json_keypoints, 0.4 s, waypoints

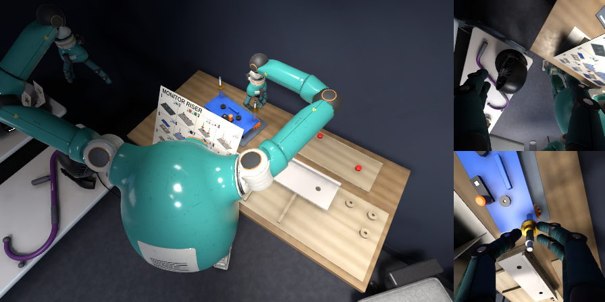R 471 -212 993, 0 0 -100, 61 -79 0, 24, tips 0 -21 145, 12 19 146, -12 20 146. L 332 410 1217, -1 -1 -100, 0 -100 1, 126, tips 0 75 145, 12 -74 147, -12 -74 147. Base. Camera -335 -225 1876, 53 10 -84, 14 -99 -3
{"right": {"points": [470.6, -212.5, 1113.0, 457.3, -194.9, 993.0, 484.0, -229.4, 992.9], "thumb": [0.0, -21.2, 145.4], "index": [11.5, 19.5, 146.2], "middle": [-11.5, 19.7, 146.0]}, "left": {"points": [332.7, 410.7, 1336.6, 331.7, 336.9, 1217.1, 331.8, 483.0, 1216.2], "thumb": [0.0, 75.1, 145.4], "index": [11.5, -74.0, 146.6], "middle": [-11.5, -74.0, 146.6]}, "base": [0.0, 0.0, 0.000]}

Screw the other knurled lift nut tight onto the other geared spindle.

{"right": {"points": [470.2, -214.0, 1112.5, 450.3, -213.1, 992.6, 489.7, -214.8, 992.5], "thumb": [0.0, -17.2, 145.4], "index": [11.5, 16.5, 146.2], "middle": [-11.5, 16.7, 146.0]}, "left": {"points": [332.8, 410.5, 1336.6, 331.8, 336.7, 1217.0, 331.9, 482.8, 1216.1]}, "base": [0.1, 0.0, 0.000]}
